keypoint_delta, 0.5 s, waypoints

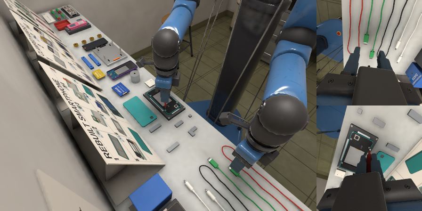R 15 505 444, 0 100 1, -24 1 -97, 13. L 222 503 199, 0 100 0, -78 0 -62, 43. Base. Camera 605, -2 78 63, 100 2 0

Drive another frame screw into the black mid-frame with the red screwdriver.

R501504500494501487504500511 L500500500 B500500500
